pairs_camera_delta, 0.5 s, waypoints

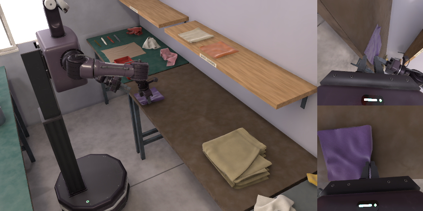R -63 -28 1992, 23 69 69, 46 54 -70, 5. L -209 -106 2079, 91 42 2, 33 -69 -64, 20. Base. Camera 1176, -7 -80 -59

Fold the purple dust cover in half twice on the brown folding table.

R: position x=+3 y=+9 z=-14 grip=+2 | L: position x=+0 y=+0 z=+0 | base forward=+0 left=+0 turn_left=+0.0
